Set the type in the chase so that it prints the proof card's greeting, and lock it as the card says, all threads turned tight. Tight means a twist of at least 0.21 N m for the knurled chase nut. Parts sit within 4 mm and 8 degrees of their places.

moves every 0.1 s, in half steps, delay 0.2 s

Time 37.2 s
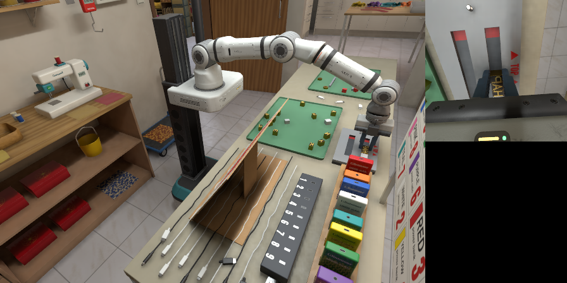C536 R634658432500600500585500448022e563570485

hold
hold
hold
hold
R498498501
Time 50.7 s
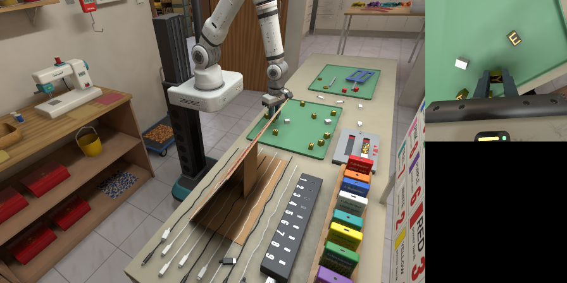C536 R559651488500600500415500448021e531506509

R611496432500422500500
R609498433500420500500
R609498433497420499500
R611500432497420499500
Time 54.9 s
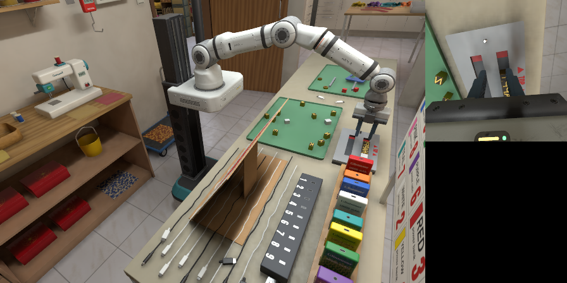C536 R636651446500600500578500438034e564558491

R452500626502572499500
R453504621501570502500
R459512611501564502500
R469518584503552501500
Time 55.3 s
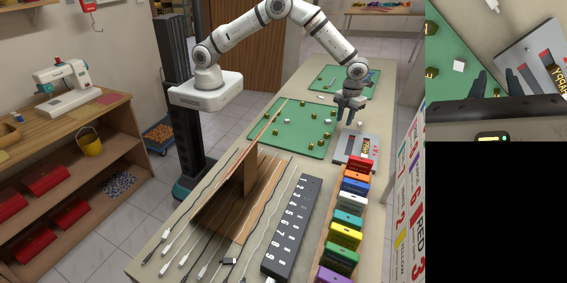C536 R626650471501600500540499409034e560536504

R480522552503534501500
R491518524501520502500
R498510508500508500500
R499502503
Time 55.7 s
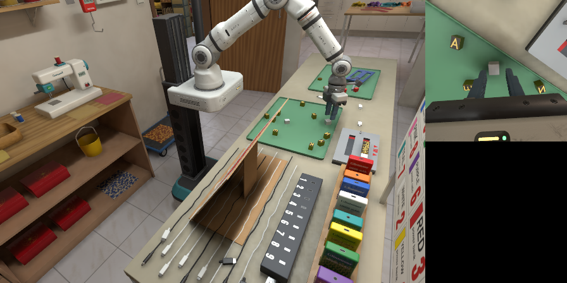C536 R620653486500600500509500400034e559529512

hold
hold
R500512500
R500522500500502500500
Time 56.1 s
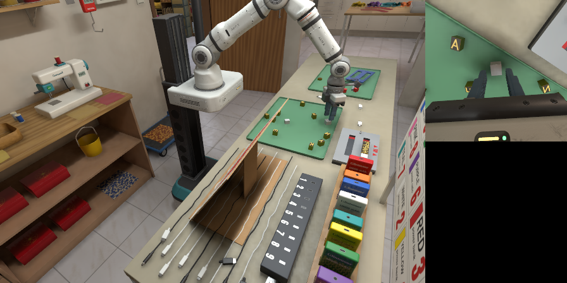C536 R620654487500600500507500400034e560529512

R500528500
R502524499
R500516500
hold
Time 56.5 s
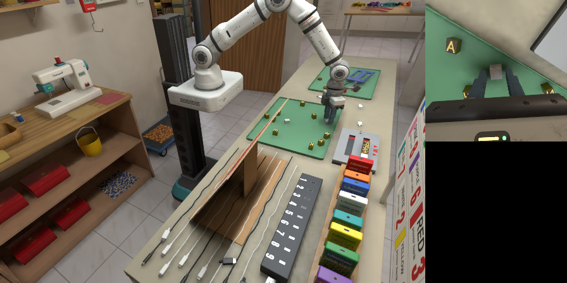C536 R620659487500600500506500400034e561531512

hold
R500498500500500500482
hold
hold
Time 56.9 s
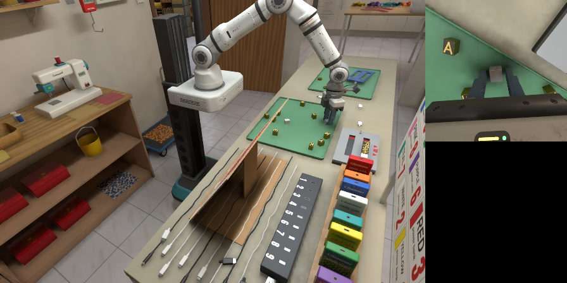C536 R620660487500600500506500400034e562532511

hold
hold
hold
R500500500500500500494
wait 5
R500486500
R501470495500498500500
R512446474500484500500
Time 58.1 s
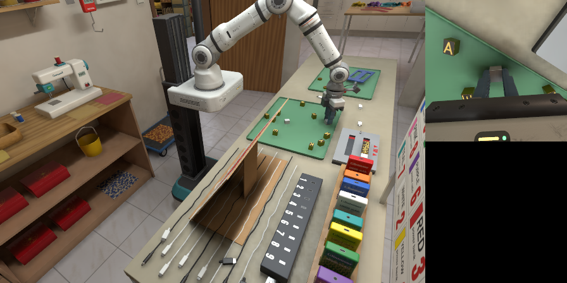C536 R620660486500600500506500400021e562532511

R523436449500464500500
R539448416501446502500
R550474393501434502500
R558494379500428500500
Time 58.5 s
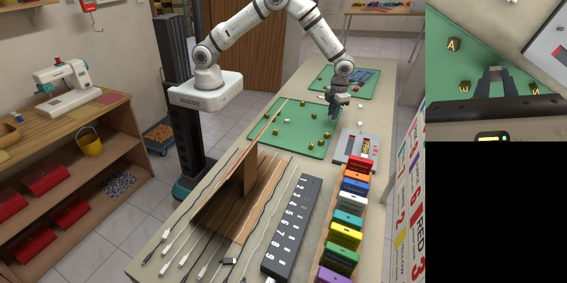C536 R622651481500600500518500402021e559530510

R558500379499428498500
R550504389497432499500
R545512403497440499500
R533518434499456498500
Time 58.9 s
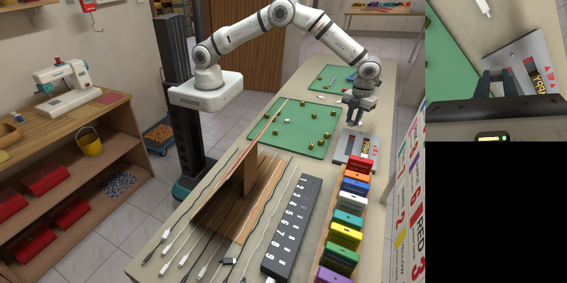C536 R634647459499600501562501422021e563544499

R517520462499474498500
R507512484499488498500
R502504496
hold
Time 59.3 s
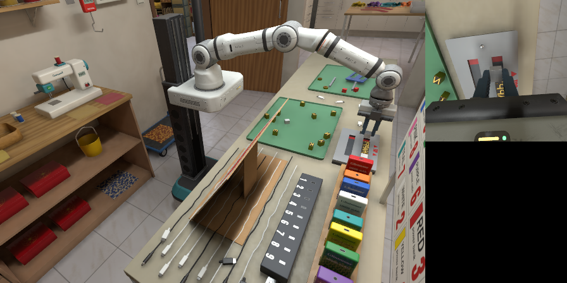C536 R641650444500600501584501446021e566563492

hold
hold
hold
R500510500
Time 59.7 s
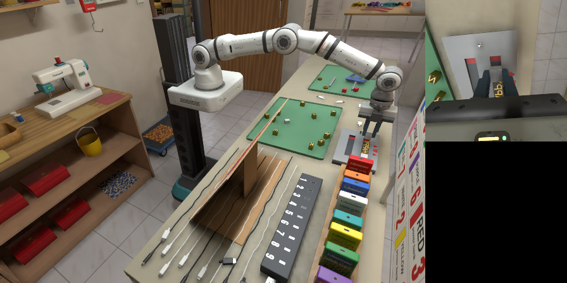C536 R641651443500600500585500447021e566565491

R499520498
R499524498
R499520498
R497516499
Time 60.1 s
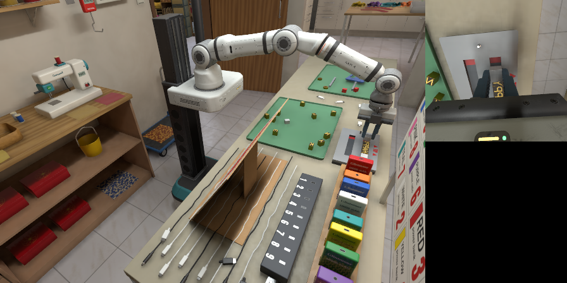C536 R641654443500600500585500447021e567566491

R496514498
R498510497
R498508497
hold
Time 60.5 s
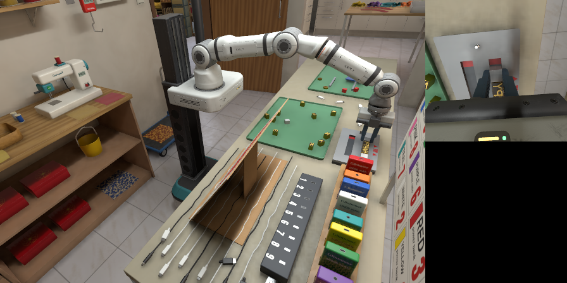C536 R641657443500600500585500447021e567568491

hold
R499500498
hold
hold
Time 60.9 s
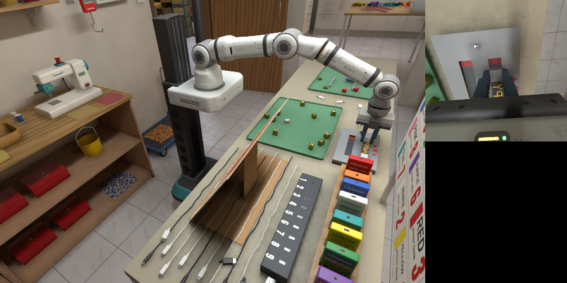C536 R641658442500600500585500447021e567569490

hold
R497498499498498501513
hold
hold
R500500500
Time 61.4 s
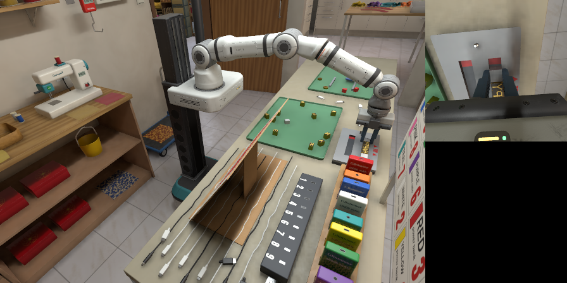C536 R641658442500600500585500448025e567569490

R501494502
R498482504
R485468509500492500500
R465460519500478500500
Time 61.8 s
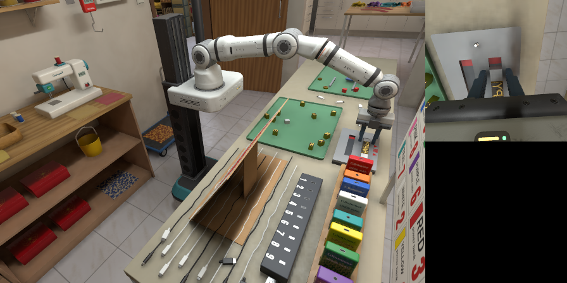C536 R641657442500600500585500448034e567569490

R442464532500458500500
R423476543500436500500
R413490549501424502500
R411500550501420502500
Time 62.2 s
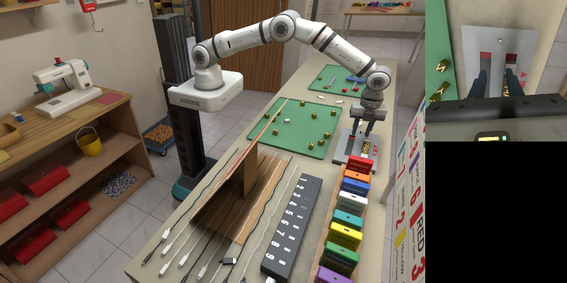C536 R632651447500600500594500467034e563553492

R417508547501424502500
R426512544501432502500
R445516533500446500500
R469520518500464500500
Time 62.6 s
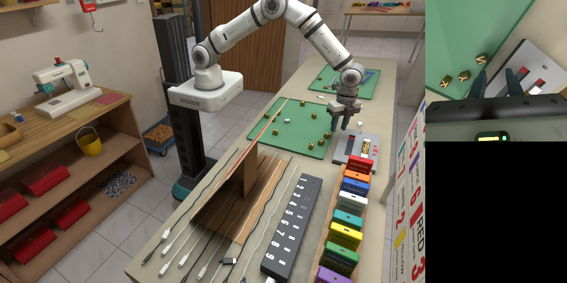C536 R614651457500600500598500521034e555534497

R486516508501480502500
R495508503501492502500
hold
hold
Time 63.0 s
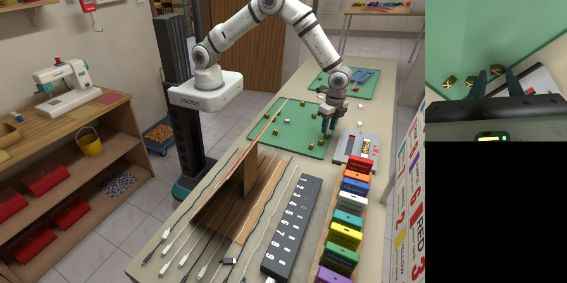C536 R608654460500600500590500543034e553530498

hold
R500512500500504500500
R500522500500506500500
R500528500
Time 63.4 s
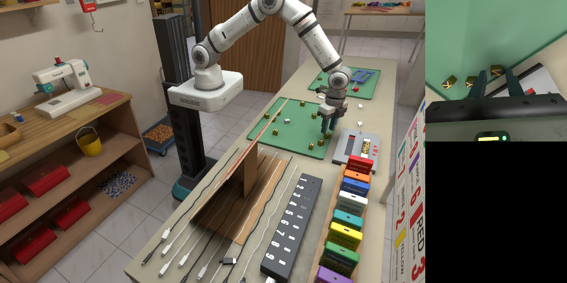C536 R608654460500600500590500543034e553530498

R500524500
R498516501
hold
hold
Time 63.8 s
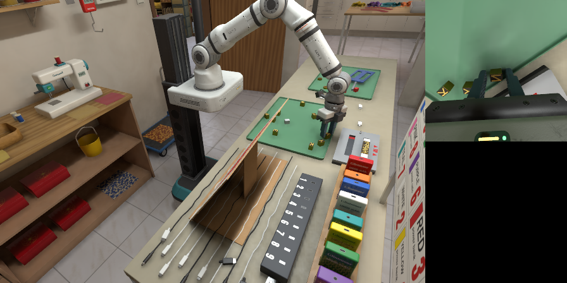C536 R608659460500600500591500541034e554533497

R500500500500500500482
hold
hold
hold
hold
